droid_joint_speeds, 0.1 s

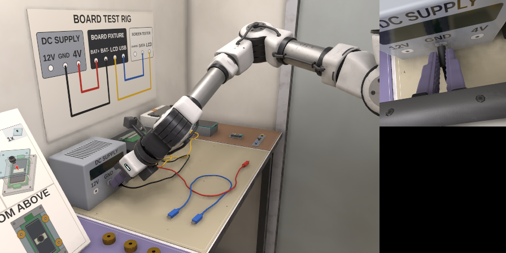R joints 18 103 -114 114 -137 64 102, 760 281 50, 68 16 -71, 23 -97 0, 10. Torso joints 643. Base. Camera 174 731 430, 59 -74 -32, -78 -62 0

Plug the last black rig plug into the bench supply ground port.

[-0.01, 0.00, 0.01, -0.04, 0.01, -0.02, -0.03, 1.00, 0.000, 0.000, 0.000, 0.00]
